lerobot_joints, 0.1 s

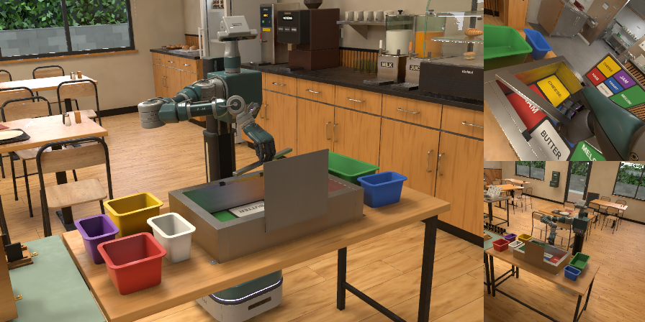R joints 82 68 -79 122 69 -64 41, 501 -170 192, -3 5 -100, 95 32 -2, 17, tips 15 32 124, 20 65 125, 4 65 125, -13 64 123, -28 62 109. Torso joints 641. Base. Camera 1932 -1220 756, -79 53 -31, 56 83 -4
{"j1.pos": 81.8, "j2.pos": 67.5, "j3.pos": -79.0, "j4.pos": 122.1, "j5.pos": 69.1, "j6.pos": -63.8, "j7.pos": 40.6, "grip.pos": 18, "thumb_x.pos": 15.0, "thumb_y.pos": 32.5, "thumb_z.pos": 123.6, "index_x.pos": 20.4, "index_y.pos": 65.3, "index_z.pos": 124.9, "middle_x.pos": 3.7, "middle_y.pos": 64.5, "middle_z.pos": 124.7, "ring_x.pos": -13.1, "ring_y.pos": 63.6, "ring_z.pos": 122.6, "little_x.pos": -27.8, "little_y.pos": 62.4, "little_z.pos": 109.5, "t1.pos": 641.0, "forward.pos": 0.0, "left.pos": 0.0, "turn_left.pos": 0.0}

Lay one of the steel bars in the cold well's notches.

{"j1.pos": 80.7, "j2.pos": 75.9, "j3.pos": -77.9, "j4.pos": 125.7, "j5.pos": 77.1, "j6.pos": -59.6, "j7.pos": 26.4, "grip.pos": 3, "thumb_x.pos": 14.9, "thumb_y.pos": 44.2, "thumb_z.pos": 119.8, "index_x.pos": 20.3, "index_y.pos": 58.8, "index_z.pos": 123.1, "middle_x.pos": 4.1, "middle_y.pos": 61.4, "middle_z.pos": 124.1, "ring_x.pos": -13.0, "ring_y.pos": 62.1, "ring_z.pos": 122.2, "little_x.pos": -27.7, "little_y.pos": 62.3, "little_z.pos": 109.5, "t1.pos": 641.1, "forward.pos": -0.1, "left.pos": 0.1, "turn_left.pos": 0.0}
